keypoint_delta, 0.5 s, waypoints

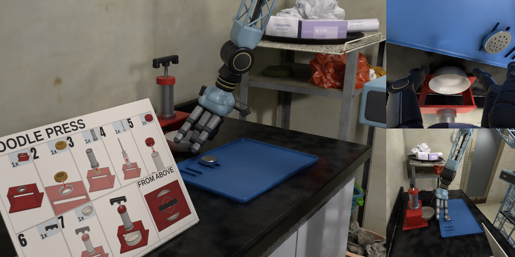R 38 487 1457, -33 94 11, -44 -5 -89, 105, tips 0 -64 179, 30 124 157, 0 64 181, -30 125 157. Camera 537, 0 30 95, 100 -1 0

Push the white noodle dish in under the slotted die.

R500500500485498470515502530t500516500i500500500m500481501r500500500
